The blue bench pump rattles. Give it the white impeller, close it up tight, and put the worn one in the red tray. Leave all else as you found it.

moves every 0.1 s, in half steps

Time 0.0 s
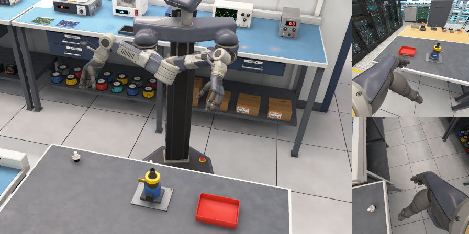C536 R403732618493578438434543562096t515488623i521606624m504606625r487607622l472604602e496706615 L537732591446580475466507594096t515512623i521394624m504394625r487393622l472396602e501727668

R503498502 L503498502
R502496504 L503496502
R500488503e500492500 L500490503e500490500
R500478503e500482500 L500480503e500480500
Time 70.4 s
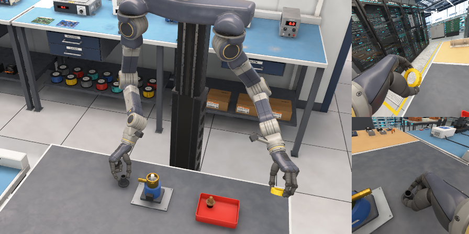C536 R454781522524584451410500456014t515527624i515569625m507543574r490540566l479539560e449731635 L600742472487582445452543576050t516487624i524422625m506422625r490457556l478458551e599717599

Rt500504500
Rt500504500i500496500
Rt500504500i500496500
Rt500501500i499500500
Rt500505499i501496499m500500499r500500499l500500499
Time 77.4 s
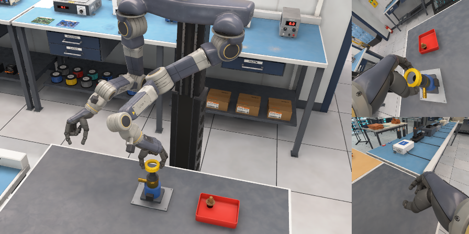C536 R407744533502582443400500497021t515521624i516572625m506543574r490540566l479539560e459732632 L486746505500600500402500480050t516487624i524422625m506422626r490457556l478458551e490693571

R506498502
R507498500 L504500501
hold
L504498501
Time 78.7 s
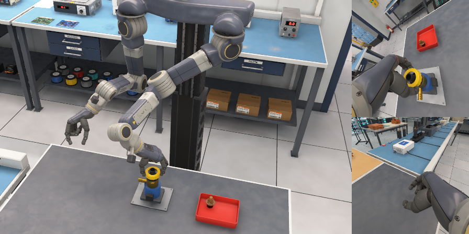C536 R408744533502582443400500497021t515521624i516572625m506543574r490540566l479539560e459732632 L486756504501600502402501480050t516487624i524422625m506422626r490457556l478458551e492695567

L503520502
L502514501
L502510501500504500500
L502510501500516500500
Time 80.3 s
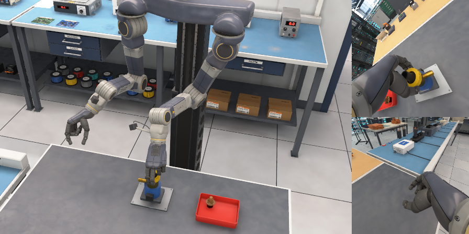C536 R408744533502582443400500497021t515521624i516572625m506543574r490540566l479539560e459732632 L486760504503600499512501599050t517487624i524422625m506422626r490457556l478458551e530727596

L503500502500602500500e561524455
L502500504500598500500
L504500505502596501500
L504500505502600501500
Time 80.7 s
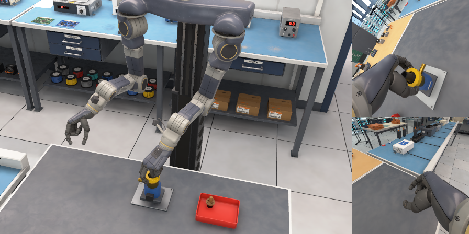C536 R408744533502582443400500497021t515521624i516572625m506543574r490540566l479539560e459732632 L486760504502600498581500558050t516486624i524422626m506422625r490457556l478458551e535730587

L505500503499606502500
L505500503499610502500
L503500502502610501500
L504500501502610501500
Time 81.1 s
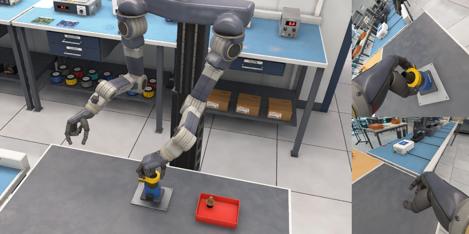C536 R408744533502582443400500497021t515521624i516572625m506543574r490540566l479539560e459732632 L486761504499600497598500482050t515487624i524422626m506422625r490457556l478458551e524725570

L504500501500608500500
L504500501500608500500e479454415
L504498501500608500500
L504498501500592500500
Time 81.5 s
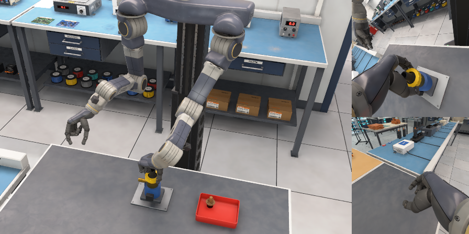C536 R408744533502582443400500497021t515521624i516572625m506543574r490540566l479539560e459732632 L486761505498600499562501422050t515487624i524422626m506422625r490457556l478458551e520715552

L503498500499562502500e518476449
L503498500499542502500e536488455
L504498501500536500500e535486456
L503500502500534500500t502482498e525482461
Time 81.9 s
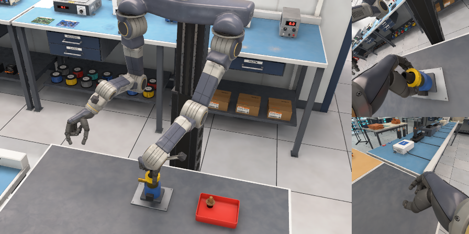C536 R408744533502582443400500497021t515521624i516572625m506543574r490540566l479539560e459732632 L486761504498600500521500402050t515487624i524422626m506422625r490457556l478458551e526712542

L502500501502534501500e517478465
L502498501500534503500e509478470
L504498501499522502500
L503500502
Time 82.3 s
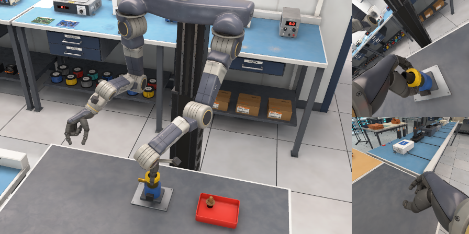C536 R408744533502582443400500497021t515521624i516572625m506543574r490540566l479539560e459732632 L486761504498600501495501400050t514487624i524422626m506422625r490457556l478458551e528708536

L502500501500502500500
Lt504482498
hold
Lt504484498i499508499m500509498
L502498501498498499500t501493500i499503500m500504500
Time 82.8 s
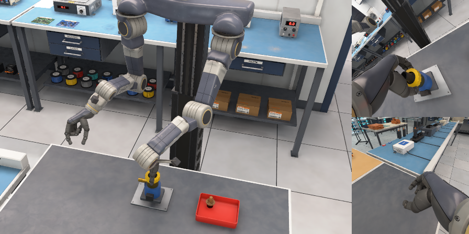C536 R408744533502582443400500497021t515521624i516572625m506543574r490540566l479539560e459732632 L486761504498600501493501400050t514487624i524422626m506422625r490457556l478458551e528707536

L502498501498496496500t500501500i500499500m500499500
L502498501498494496500t500502500i500498500m500498500
L500498500498492499500t501503500i500497500m500497500
L499498502499482502500t501504500i500496500m500497500
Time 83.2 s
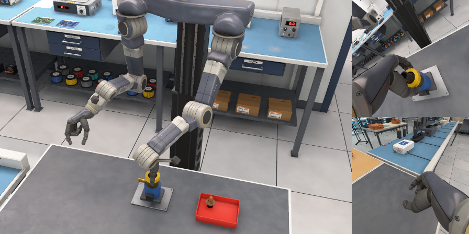C536 R408744533502582443400500497021t515521624i516572625m506543574r490540566l479539560e459732632 L487760504500600500498500400056t514490625i524419626m505418626r490457556l478458551e528707536

L499498502499468502500t500505500i500494500m501494500r500500503l500501503
L499498502500446500500t500503500r500501503
L499498504500424500500m501497500r500502507l501502506
L499498504499408502500t501500500r500501504l500501503
